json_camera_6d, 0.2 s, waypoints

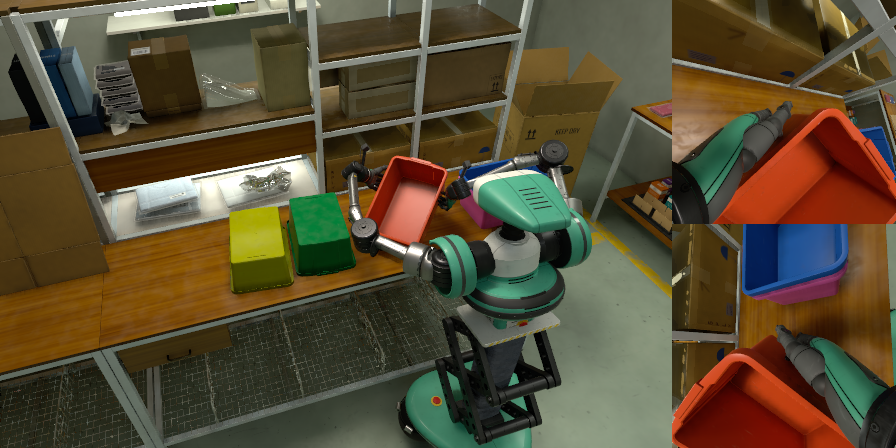R 392 -130 1971, -64 -15 75, 67 35 65, 0, tips 64 96 80, 23 81 105, 4 87 111, -13 79 106, -32 68 91. L 238 -173 2035, 95 30 13, 10 11 -99, 0, tips 64 -95 80, 23 -81 105, 4 -88 112, -13 -78 106, -32 -69 91. Base. Camera 1401, -3 -76 -65
{"right": {"position": [0.392, -0.130, 1.971], "rotation": [0.360, -0.924, 0.126, 0.675, 0.351, 0.649], "gripper": 0.000, "thumb": [0.064, 0.096, 0.080], "index": [0.023, 0.081, 0.105], "middle": [0.004, 0.087, 0.111], "ring": [-0.013, 0.079, 0.106], "little": [-0.032, 0.068, 0.091]}, "left": {"position": [0.238, -0.173, 2.035], "rotation": [0.307, -0.949, -0.074, 0.102, 0.110, -0.989], "gripper": 0.000, "thumb": [0.064, -0.095, 0.080], "index": [0.023, -0.081, 0.105], "middle": [0.004, -0.088, 0.112], "ring": [-0.013, -0.078, 0.106], "little": [-0.032, -0.069, 0.091]}, "base": [0.000, 0.000, 0.000]}

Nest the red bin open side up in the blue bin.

{"right": {"position": [0.393, -0.101, 2.009], "rotation": [0.399, -0.915, 0.066, 0.692, 0.347, 0.633], "gripper": 0.000, "thumb": [0.064, 0.096, 0.080], "index": [0.023, 0.081, 0.105], "middle": [0.004, 0.084, 0.116], "ring": [-0.013, 0.079, 0.106], "little": [-0.032, 0.068, 0.091]}, "left": {"position": [0.262, -0.141, 2.075], "rotation": [0.297, -0.941, -0.164, 0.024, 0.180, -0.983], "gripper": 0.000, "thumb": [0.064, -0.095, 0.080], "index": [0.023, -0.080, 0.105], "middle": [0.004, -0.084, 0.115], "ring": [-0.013, -0.079, 0.106], "little": [-0.032, -0.069, 0.091]}, "base": [0.000, 0.000, 0.000]}
